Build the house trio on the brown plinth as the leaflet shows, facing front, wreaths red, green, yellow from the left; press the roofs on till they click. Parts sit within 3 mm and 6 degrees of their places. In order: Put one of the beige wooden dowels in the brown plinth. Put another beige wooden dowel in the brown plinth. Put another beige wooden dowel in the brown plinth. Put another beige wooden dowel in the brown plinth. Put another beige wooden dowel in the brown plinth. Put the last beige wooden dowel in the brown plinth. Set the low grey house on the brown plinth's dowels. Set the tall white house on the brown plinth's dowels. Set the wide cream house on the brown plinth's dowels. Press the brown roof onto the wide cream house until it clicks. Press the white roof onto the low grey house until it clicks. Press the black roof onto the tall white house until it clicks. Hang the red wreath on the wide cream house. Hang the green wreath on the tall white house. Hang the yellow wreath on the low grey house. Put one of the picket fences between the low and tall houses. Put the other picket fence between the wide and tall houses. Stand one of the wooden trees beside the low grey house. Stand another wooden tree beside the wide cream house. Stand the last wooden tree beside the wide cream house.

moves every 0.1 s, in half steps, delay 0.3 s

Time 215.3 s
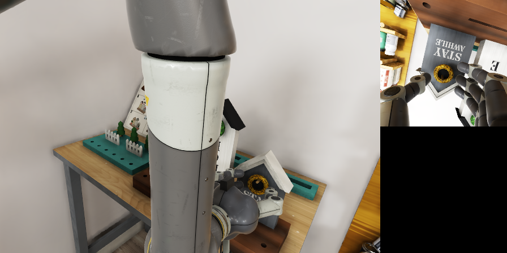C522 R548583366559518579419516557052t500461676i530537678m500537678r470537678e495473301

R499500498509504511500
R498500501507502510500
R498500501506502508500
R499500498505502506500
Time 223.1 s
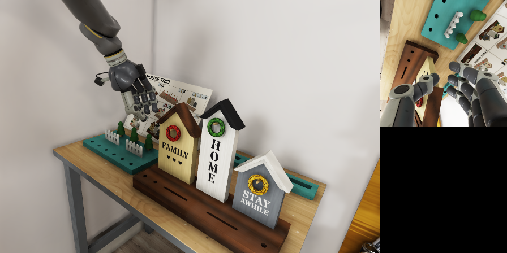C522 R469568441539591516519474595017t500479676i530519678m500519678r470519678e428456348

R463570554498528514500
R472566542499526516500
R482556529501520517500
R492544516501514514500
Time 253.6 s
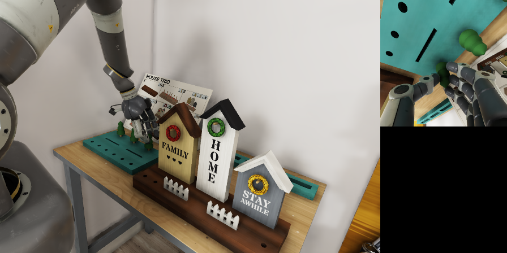C522 R471601467536593509508487599017t500481675i530513677m500521678r470513677e453471387

hold
R500498500
R500490500e509496495
R500482500
R502474499
R501472497500498500500
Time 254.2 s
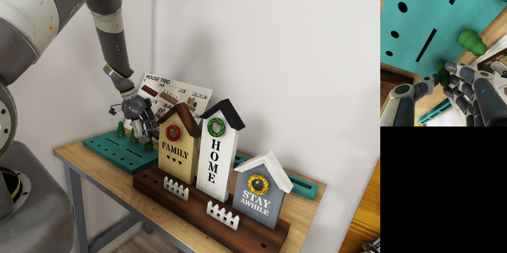C522 R470600468536593509508487599016t500481675i530511676m500521678r470511676e454471387

R499472489500490500500
R499470473499484503500
R498466446497478504500
R499466420496474505500
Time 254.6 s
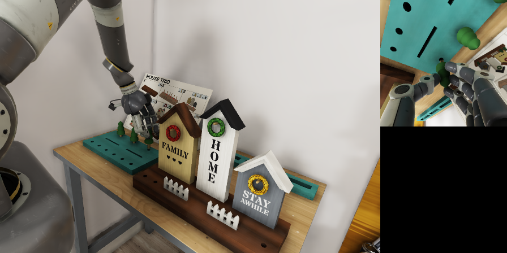C522 R470594466535593511503487599016t500481675i530511676m500521678r470511676e454467384

R498470402494472506500
R503478393492474507500
R506486391490476508500
R511490391490478508500
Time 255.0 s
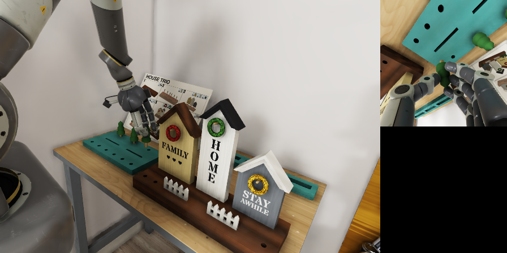C522 R470587451530594514487489599016t500482675i530511676m500521678r470511676e457453371

R515494391490480508500
R521496390490482508500
R530496394492484507500
R539496396491484505500
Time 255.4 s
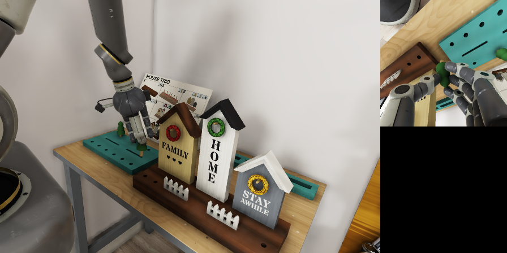C522 R472585427523596514470494595016t500482675i530511676m500521678r470511676e461442354

R547494399493484504500
R554492404493486504500
R561486411495486503500
R565484418497488502500
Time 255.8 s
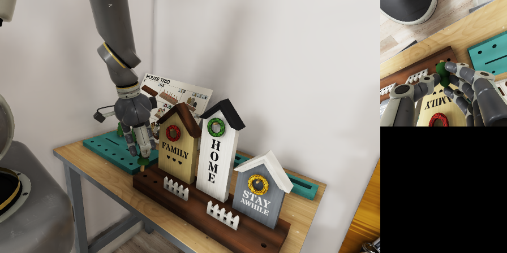C522 R480584404518598512458497591016t500482675i530511676m500521678r470511676e462436339

R570482424498488501500
R574478431500490500500
R576476439502490499500
R578474443501490497500
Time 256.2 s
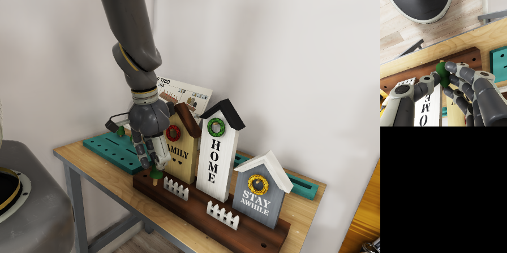C522 R494580386515598512449498586016t500482675i530511676m500521678r470511676e462432325

R584474444503490496500
R587472447505488497500
R593472449507488496500
R595474449507488496500
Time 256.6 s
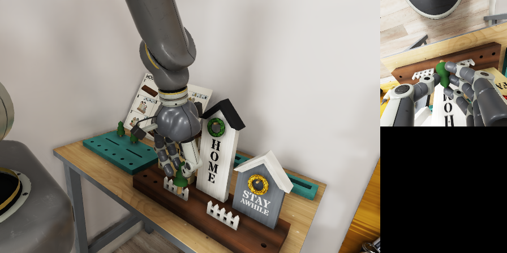C522 R511575373515598515443496582016t500482675i530511676m500521678r470511676e460430316

R599480452508488498500
R601486455510486497500
R597502460510484497500
R589520467510484497500
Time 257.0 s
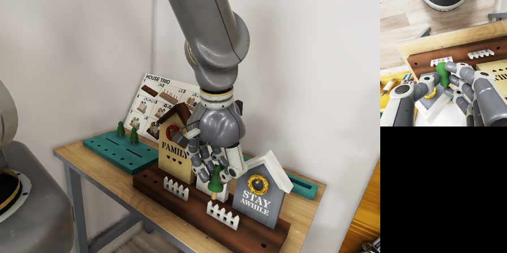C522 R532569362515596523436492576016t500482675i530511676m500521678r470511676e465431309

R576540472510486497500
R559560479507486496500
R536570487505488497500
R519568494503492496500t500505499m500490497
